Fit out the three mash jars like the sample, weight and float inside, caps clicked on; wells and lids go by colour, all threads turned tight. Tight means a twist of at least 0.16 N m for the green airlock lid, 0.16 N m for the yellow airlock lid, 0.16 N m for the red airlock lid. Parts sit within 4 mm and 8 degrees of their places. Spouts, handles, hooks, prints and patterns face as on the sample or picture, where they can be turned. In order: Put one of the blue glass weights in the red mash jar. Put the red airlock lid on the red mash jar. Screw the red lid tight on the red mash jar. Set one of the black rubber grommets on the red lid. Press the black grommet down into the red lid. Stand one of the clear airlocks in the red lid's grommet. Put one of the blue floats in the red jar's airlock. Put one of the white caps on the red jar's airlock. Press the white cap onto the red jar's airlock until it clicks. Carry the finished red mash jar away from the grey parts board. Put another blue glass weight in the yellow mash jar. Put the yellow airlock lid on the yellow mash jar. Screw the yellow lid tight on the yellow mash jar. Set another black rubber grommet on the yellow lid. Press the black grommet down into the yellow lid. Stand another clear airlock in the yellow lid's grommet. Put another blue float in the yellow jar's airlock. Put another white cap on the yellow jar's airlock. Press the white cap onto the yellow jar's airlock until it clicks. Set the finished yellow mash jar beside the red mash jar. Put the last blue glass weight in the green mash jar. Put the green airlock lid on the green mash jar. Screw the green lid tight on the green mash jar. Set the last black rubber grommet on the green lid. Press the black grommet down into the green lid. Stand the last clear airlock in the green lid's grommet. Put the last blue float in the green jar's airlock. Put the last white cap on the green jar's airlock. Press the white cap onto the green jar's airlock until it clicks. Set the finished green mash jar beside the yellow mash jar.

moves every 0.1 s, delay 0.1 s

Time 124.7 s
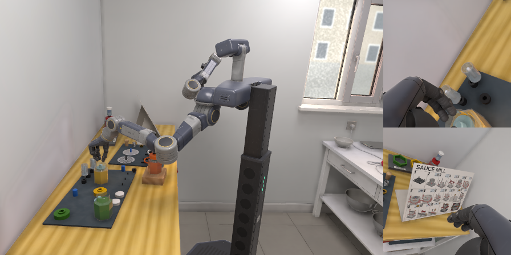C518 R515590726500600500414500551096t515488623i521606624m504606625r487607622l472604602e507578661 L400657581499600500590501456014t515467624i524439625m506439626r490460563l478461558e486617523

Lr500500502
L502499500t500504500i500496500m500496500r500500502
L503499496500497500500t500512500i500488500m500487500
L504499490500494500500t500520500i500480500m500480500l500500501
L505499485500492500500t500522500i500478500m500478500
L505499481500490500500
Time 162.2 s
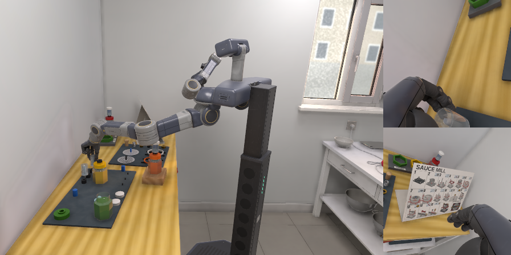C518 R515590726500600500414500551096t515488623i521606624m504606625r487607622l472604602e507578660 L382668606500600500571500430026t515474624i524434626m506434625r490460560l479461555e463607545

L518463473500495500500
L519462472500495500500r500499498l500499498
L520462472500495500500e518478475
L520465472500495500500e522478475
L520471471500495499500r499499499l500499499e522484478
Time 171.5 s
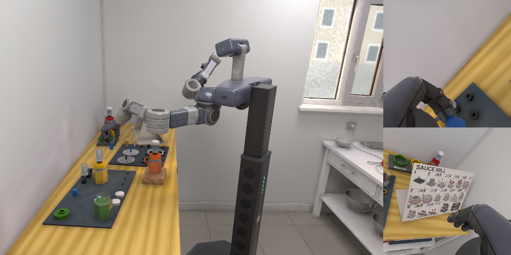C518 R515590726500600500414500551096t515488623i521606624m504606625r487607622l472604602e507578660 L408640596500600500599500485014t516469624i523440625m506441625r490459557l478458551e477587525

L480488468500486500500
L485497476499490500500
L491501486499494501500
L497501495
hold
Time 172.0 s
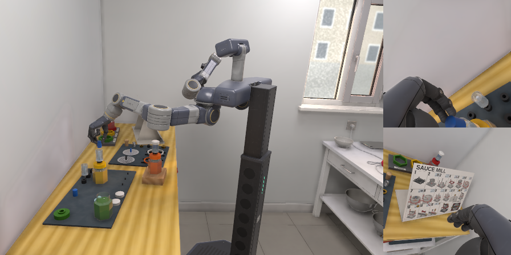C518 R515590725500600500414500551096t515488623i521606624m504606625r487607622l472604602e507578660 L398634582500600500600500507014t515469624i523440625m506441625r490457556l478458551e478584525

hold
hold
L502499500
hold
hold
L503499501
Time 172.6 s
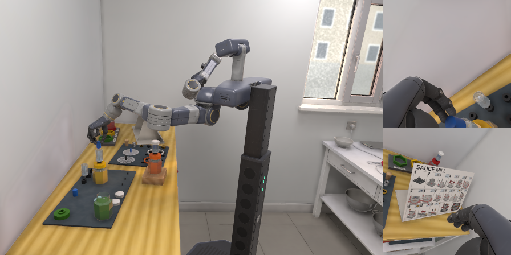C518 R515590726500600500414500551096t515488623i521606624m504606625r487607622l472604602e507578661 L398634581500600500600500507014t515469624i523440625m506441625r490457556l478458551e478584524

hold
hold
hold
L501503501496500499500
L501507501493500499500
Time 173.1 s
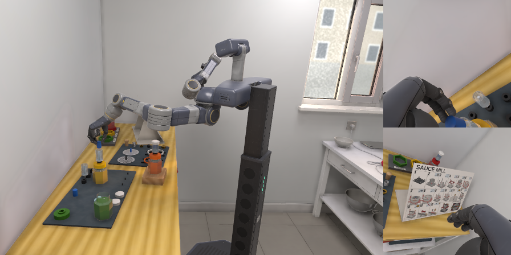C518 R515590726500600500414500551096t515488623i521606624m504606625r487607622l472604602e507578661 L398635581500600499600500507014t515469624i523440625m506441625r490457556l478458551e478584524

L501509501494500500500e493497507
L501510501i500504499m500508496e496499504
L501510500
L502510500
L502506500
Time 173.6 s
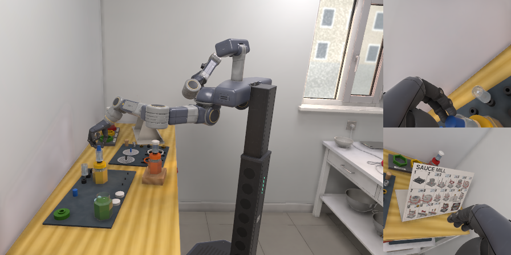C518 R515590726500600500414500551096t515488623i521606624m504606625r487607622l472604602e507578660 L398640581501600492600500507014t516469624i524440625m507441625r490457556l478458551e476583527

hold
hold
hold
Lt500494498i500502499m500504498
Lt500499500i500501500m500501500
Lt500501500i500498500m500499500
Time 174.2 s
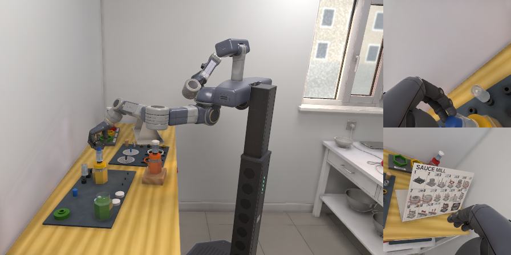C518 R515590726500600500414500551096t515488623i521606624m504606625r487607622l472604602e507578661 L398642581501600492600500507015t515470624i524440625m507441625r490457556l478458551e476585527

Lt500502500i500497500m500497500
Lt500503500i500496500m500496500
hold
Lt500501500m500497500r500502502l500501501
Li500499500m500497500r500502506l501502505
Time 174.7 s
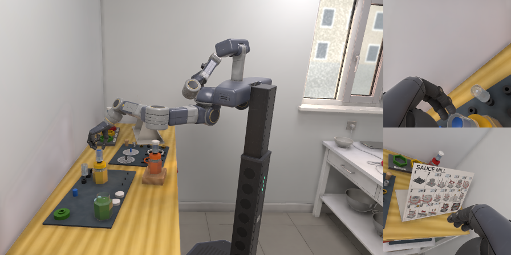C518 R515590726500600500414500551096t515488623i521606624m504606625r487607622l472604602e507578661 L398642581501600492600500507023t515473625i524436625m507436625r490457556l478458551e476585527

Li500499500r500500505l500501504
Lr500501503l501502504
L502495500503500500500i500499501r500500502l501502503
L502489499507500501500r499500503l501501504
L502488499507500501500r499500503l500500503
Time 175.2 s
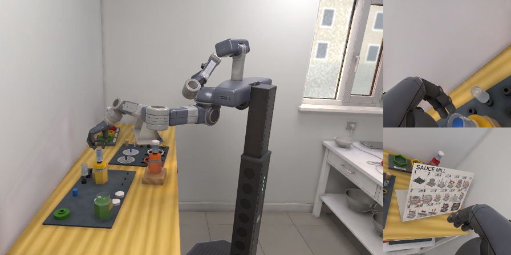C518 R515590726500600500414500551096t515488623i521606624m504606625r487607622l472604602e507578660 L398640581501600495600499507025t515473624i524434626m507434625r490459562l479461557e476585526

Lr500500502
Lr500500502
L501499501
hold
hold
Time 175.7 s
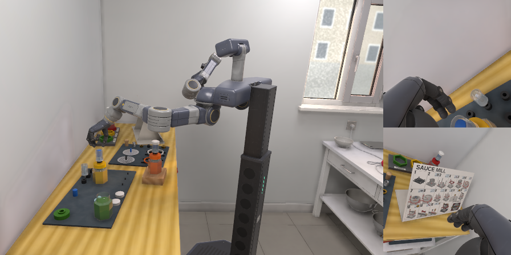C518 R515590726500600500414500551096t515488623i521606624m504606625r487607622l472604602e507578661 L398638581500600500600500507025t515473624i524434626m507434625r490459566l479461560e478585524

L507496494500497500500t500503500i500496500m500496500
L514495488500492500500t500512500i500488500m500488500
L520500482500488500500t500512500i500488500m500488500e512494491
L524508478500485500500
L525519476500483500500
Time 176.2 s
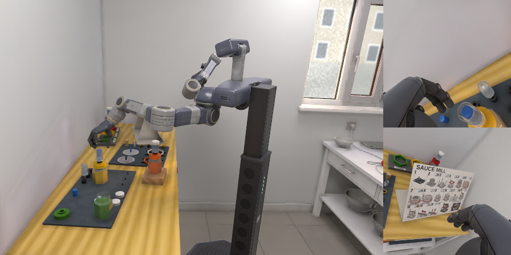C518 R515590725500600500414500551096t515488623i521606624m504606625r487607622l472604602e507578661 L404638575500600500598500520047t515484625i524422626m507422625r490459566l479461560e482584522

L524527478500483500500
L522532479500483500500
Re500500500 L521533480500483500500e508514494
Re500500501 L522533480500483500500e507514496
L522533480499483500500e507518496
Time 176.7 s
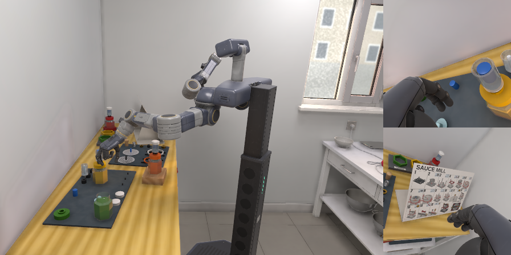C518 R515590725500600500414500551096t515488623i521606624m504606625r487607622l472604602e507578661 L416654564500600500586500551050t515486624i524421626m507421625r490459566l479461560e489590516

L521534481500483500500e506521498
L521534481500483500500e507519497
L520532481500484500500
L518529483500485500500
L515523487499488500500
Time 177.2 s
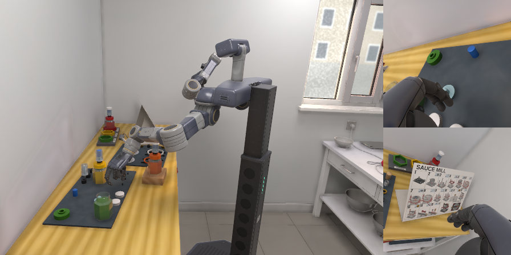C518 R515590726500600500414500551096t515488623i521606624m504606625r487607622l472604602e507578661 L427673553500600501566500575050t515486624i524421626m507421625r490459566l479461560e493600514

L511515492499492500500
L506507496
hold
hold
L501499500
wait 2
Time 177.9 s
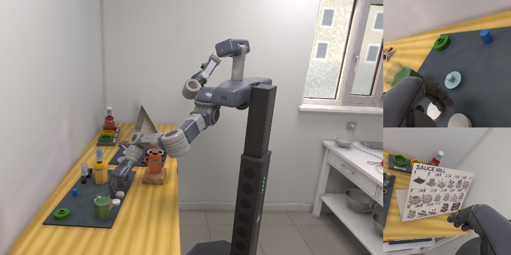C518 R515590726500600500414500551096t515488623i521606624m504606625r487607622l472604602e507578661 L430679550500600500559500581050t515486624i524421626m507421625r490459566l479461560e496606514

L502505500
L502511500
L502514501e497505503
L501512501
L501507500
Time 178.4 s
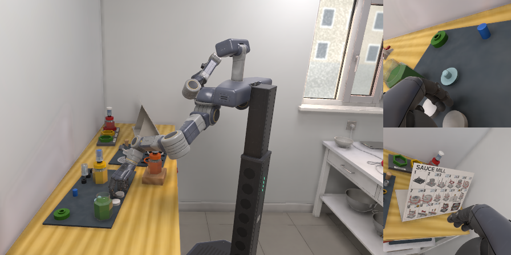C518 R515590726500600500414500551096t515488623i521606624m504606625r487607622l472604602e507578661 L431684550500600500559500581050t515486624i524421626m507421625r490459566l479461560e495608515

hold
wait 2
Lt500494500i500506500m499505500
hold
Lt500494500i500507500m500505500
Lt500496500i500507500m500505500
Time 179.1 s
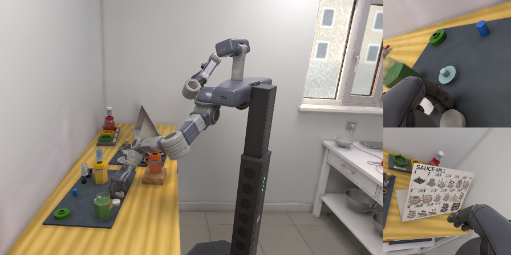C518 R515590726500600500414500551096t515488623i521606624m504606625r487607622l472604602e507578661 L431685550500600500559500581042t515482625i524426626m506424625r490459566l479461560e495608515

Lt500496500i500507500m500505500
Lt500501500i499502499m500505500
Lt500498500i499504499m500501500
Lt501489498i499507499m500503499r500500499l500500499
Lt502479496i499510498m500506498r500500497l501500497
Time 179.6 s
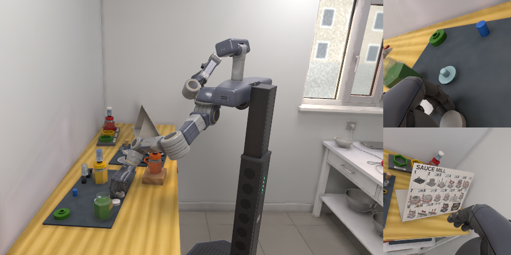C518 R515590726500600500414500551096t515488623i521606624m504606625r487607622l472604602e507578661 L431685550500600500559500581037t515482625i524431626m506430626r490459566l479461560e495608515

Lt502475494i498512497m500509497
L500495501t502477494i498513497r500500497l501499497
L499487503t502476493i498515496m500511496r500500497
L495477508500502500500t502477494l500500498
L489469513500505500500r500500497l500500498e488484503
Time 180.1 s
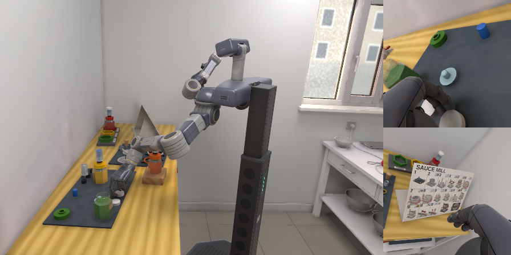C518 R515590725500600500414500551096t515488623i521606624m504606625r487607622l472604602e507578661 L430682550500600500559500581033t515478624i524431626m506430625r490459562l479460556e495607515

L484464518500507500500e483481506
L482461520500507500500i498514496m499510497r500499497l500499498e482480507
L481459521500507500500e482480508
L481458521500507500500e482481510
L481459521500507500500t503477494r500499498l500499498e483480510
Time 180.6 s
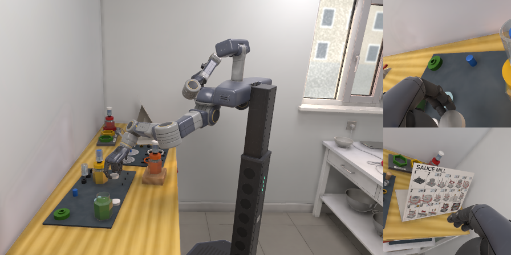C518 R515590726500600500414500551096t515488623i521606624m504606625r487607622l472604602e507578661 L421663559500600500568500574033t514479625i525432626m506430625r490459558l478460553e487598518

L481460521500507500500e482482513
L480461522500507500500e482482515
L477462524500507501500e481482517
L476470526500507501500e479487521
L475480527500507500500e479493522
